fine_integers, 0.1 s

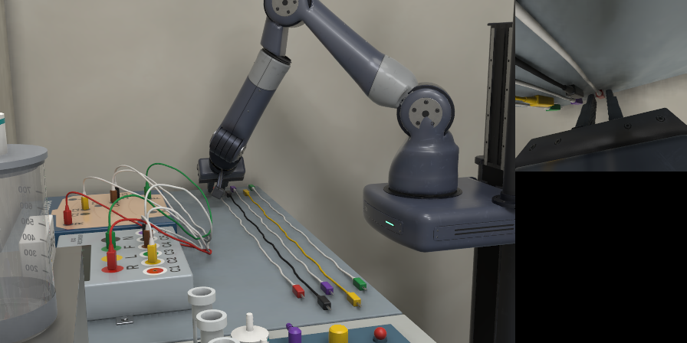R 443 -375 877, 0 -79 -62, 100 0 0, 21. Base. Camera 718 1205 1237, -23 -95 -20, -97 24 -2
44272,-37505,87700,16824,16814,-8179,2080,0,0,0

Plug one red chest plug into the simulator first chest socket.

44287,-37573,87509,16821,16806,-8167,2080,0,5,3
